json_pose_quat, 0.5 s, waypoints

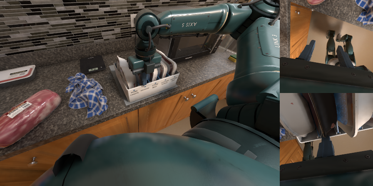R 360 -200 1031, 1 0 -100, -7 -100 0, 0. L 298 259 1182, 1 0 -100, 0 -100 0, 59. Base. Head -29 49. Camera 98 -37 1308, 58 -32 -75, -48 -88 0
{"right": {"position": [0.360, -0.200, 1.031], "rotation": [0.002, 0.999, -0.033, 0.003], "gripper": 0.000}, "left": {"position": [0.298, 0.259, 1.182], "rotation": [0.002, 1.000, -0.001, 0.005], "gripper": 0.059}, "base": [0.000, 0.000, 0.000], "head": [-0.499, 0.851]}

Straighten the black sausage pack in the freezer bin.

{"right": {"position": [0.371, -0.202, 1.031], "rotation": [0.002, 0.999, -0.033, 0.004]}, "left": {"position": [0.298, 0.259, 1.183]}}
